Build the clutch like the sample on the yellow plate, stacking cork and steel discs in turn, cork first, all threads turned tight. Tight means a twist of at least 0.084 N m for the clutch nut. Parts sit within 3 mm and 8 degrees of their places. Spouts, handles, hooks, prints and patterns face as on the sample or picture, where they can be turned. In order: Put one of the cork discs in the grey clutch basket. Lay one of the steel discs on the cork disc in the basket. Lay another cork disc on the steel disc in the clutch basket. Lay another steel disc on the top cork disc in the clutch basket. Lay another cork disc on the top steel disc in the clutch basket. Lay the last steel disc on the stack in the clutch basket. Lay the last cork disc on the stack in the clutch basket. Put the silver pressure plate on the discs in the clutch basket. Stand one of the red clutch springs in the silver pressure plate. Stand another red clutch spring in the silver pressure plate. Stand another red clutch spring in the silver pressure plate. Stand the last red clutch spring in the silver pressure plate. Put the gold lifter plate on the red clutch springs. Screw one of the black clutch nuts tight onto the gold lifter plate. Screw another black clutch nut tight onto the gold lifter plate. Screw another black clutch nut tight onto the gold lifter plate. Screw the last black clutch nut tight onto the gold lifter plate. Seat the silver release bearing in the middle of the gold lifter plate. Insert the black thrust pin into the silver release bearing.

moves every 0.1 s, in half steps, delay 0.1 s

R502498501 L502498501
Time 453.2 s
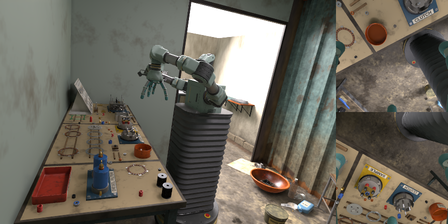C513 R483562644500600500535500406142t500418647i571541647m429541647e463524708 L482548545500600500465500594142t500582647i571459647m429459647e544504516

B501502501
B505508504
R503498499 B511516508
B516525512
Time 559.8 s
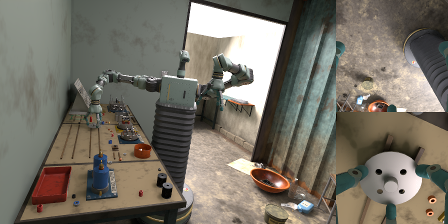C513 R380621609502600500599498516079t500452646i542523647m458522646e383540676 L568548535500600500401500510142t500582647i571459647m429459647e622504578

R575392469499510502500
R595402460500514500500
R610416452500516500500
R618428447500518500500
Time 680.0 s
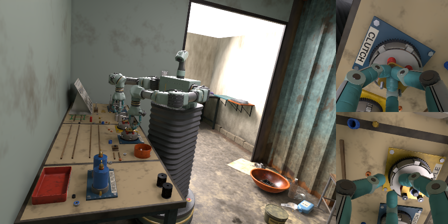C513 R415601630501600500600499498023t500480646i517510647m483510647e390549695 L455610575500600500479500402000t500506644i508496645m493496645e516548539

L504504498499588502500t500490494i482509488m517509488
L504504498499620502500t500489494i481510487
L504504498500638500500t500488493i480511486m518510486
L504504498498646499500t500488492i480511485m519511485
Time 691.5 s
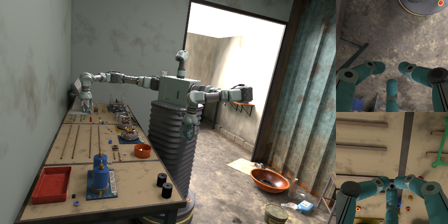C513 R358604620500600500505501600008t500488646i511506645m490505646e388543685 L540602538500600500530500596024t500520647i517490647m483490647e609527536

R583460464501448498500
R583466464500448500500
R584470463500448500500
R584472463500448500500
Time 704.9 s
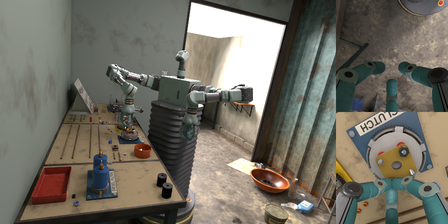C513 R443609580500600500431500427000t500492644i507504645m493504645e402529633 L540602538499600500530500596024t500520647i517490647m483490647e609527536

R500502504500646500500t500505498i490494494m510494494
R500502504500652500500t500506497i489494493m511494493
R501502503500652500500i488493492m512493492
R501502503500652500500t500507496i487492491m513492491e491546504
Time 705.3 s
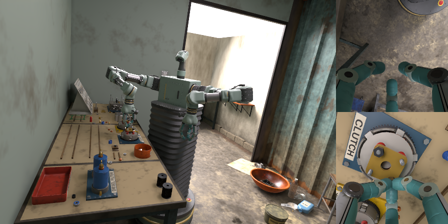C513 R443609580500600500401500484000t500493644i507504645m493504645e401532634 L540602538499600500530500596024t500520647i517490647m483490647e609527536

R501502503500652500500t500508495m514492490
R501502503497652501500t500509495i485491490m515491490
R501502503499652502500i484491489m516491489
R501502503499652502500t500510494i484490488m517490488
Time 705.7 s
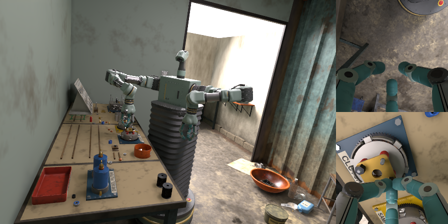C513 R443609580500600500427500568000t500493644i507504645m493504645e400539635 L540602538499600500530500596024t500520647i517490647m483490647e609527536

R501502503500654500500t500511493i483490487m518490487
R499502502498654499500t500512493i482489486m519489486
R499502502498654499500t500513492i481489485m520489485
R499502502499652502500i480488484m521488484
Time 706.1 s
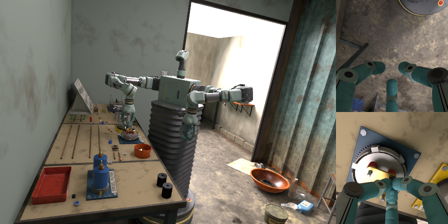C513 R443609581500600500499500600000t500493644i507504645m493504645e399545635 L540602538499600500530500596024t500520647i517490647m483490647e609527536

R499502502499652502500t500514491i479488483m522488483
R499502502500652500500
R497502501500652500500
R497502501500652500500
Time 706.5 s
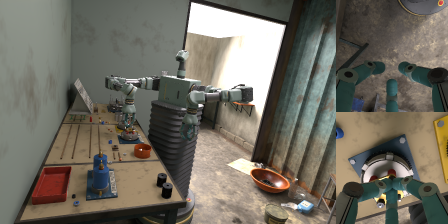C513 R443610581500600500571500570000t500493644i507504644m493504645e399551635 L541602538499600500530500596024t500520647i517490647m483490647e609527536

R497502501500652500500
R496502502499654502500
R496502502499654502500
R496502502499654502500
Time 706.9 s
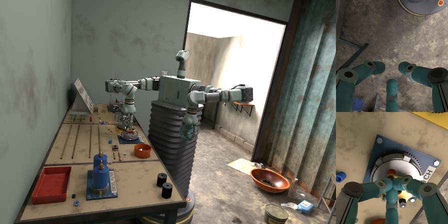C513 R443610580500600500600500498000t500493644i507504645m493504645e400557635 L541602538499600500529500596024t500520647i517490647m483490647e609527536

R498502503500646500500
R498502503500626500500
R498502503500598500500t500513492i480488484m521488484
R497500505500560500500t500507496i487493491m513493491
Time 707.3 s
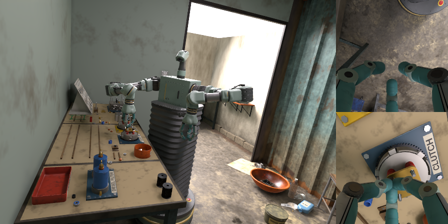C513 R443610580500600500572500431000t500493644i507504645m493504645e401563635 L540602538499600500530500596024t500520647i517490647m483490647e609527536

Rt500497501i500500499m500500499
R497496505500504500500t500491503i507504502m493504502
R498494503500482500500t500489503i509505502m491505502
R500494504500450500500t500489503i507504502m493504502
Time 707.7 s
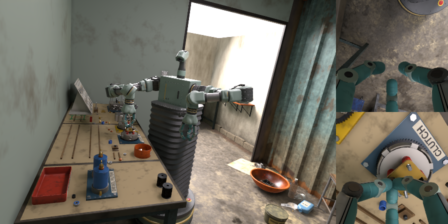C513 R443610580500600500558500419003t500491644i508505644m492505645e401564635 L540602538499600500530500596024t500520647i517490647m483490647e609527536

R501496503500418500500t500497501
R501496503500388500500
R499496502500370500500t500502500
R499496502500360500500e493462500
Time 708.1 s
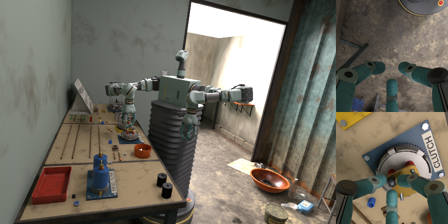C513 R443609580500600500583500444019t500482647i515509646m485508646e401561635 L540602538499600500530500596024t500520647i517490647m483490647e609527536

R498498503500356500500
R500498504500356500500
R500498504500354500500
R501498503500354500500
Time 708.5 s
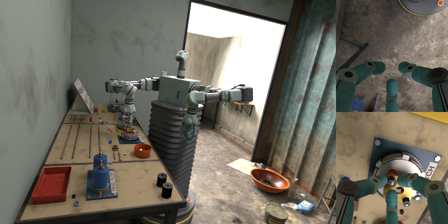C513 R443609580500600500597500525018t500483647i515509646m485509646e399553635 L540602538499600500530500596024t500520647i517490647m483490647e609527536

R499498502500354500500
R499498502500354500500
R499498502500354500500
R501496503500354500500
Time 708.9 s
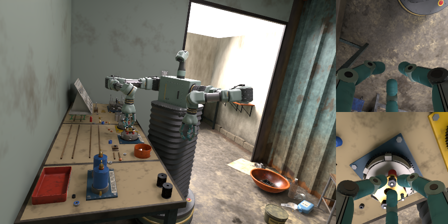C513 R443609580500600500559500581018t500483647i515509646m485509646e399548635 L540602538499600500530500596024t500520647i517490647m483490647e609527536

R500496504500354500500
R500498504501354498500
R500498504501354498500
R499498502500354500500
